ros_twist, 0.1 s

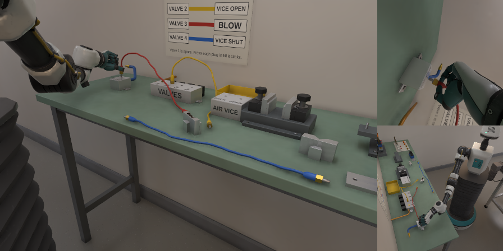R 753 -325 944, 35 -87 -35, 93 37 1, 1, tips 18 35 106, 19 57 108, 6 45 63, -10 43 56, -22 42 51. Base. Camera -417 -397 1181, 90 -17 -41, -18 -98 0

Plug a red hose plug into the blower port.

twist: {linear: {x: 0.000, y: 0.000, z: 0.000}, angular: {x: 0.00, y: 0.00, z: 0.00}}
gripper: {position: 0.000}
thumb: {thumb_x: 0.000, thumb_y: 0.000, thumb_z: 0.000}
index: {index_x: 0.000, index_y: 0.000, index_z: 0.000}
middle: {middle_x: 0.000, middle_y: 0.000, middle_z: 0.000}
ring: {ring_x: 0.000, ring_y: 0.000, ring_z: 0.000}
little: {little_x: 0.000, little_y: 0.000, little_z: 0.000}
cmd_vel: {linear: {x: 0.000, y: 0.000}, angular: {z: 0.00}}
